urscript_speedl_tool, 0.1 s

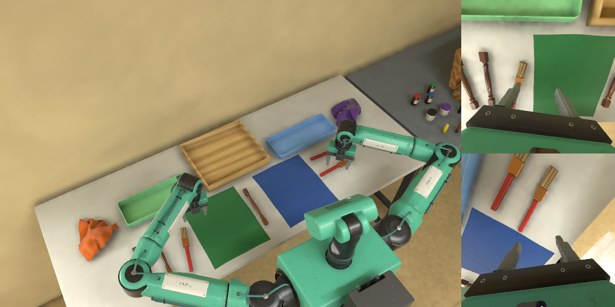R 431 1455 1146, 0 100 -1, 95 0 -30, 73. L -176 1444 891, 0 100 0, 93 0 35, 73. Base. Camera 1566, -2 77 64, 100 2 0

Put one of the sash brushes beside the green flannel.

speedl(in_tool([0.071, 0.003, 0.050, 0.01, 0.00, 0.66]), a=5) # right
rq_move(97) # right
speedl(in_tool([-0.060, -0.062, 0.056, -0.01, 0.00, 0.12]), a=5) # left
rq_move(97) # left
set_base([0.000, 0.000, 0.00])
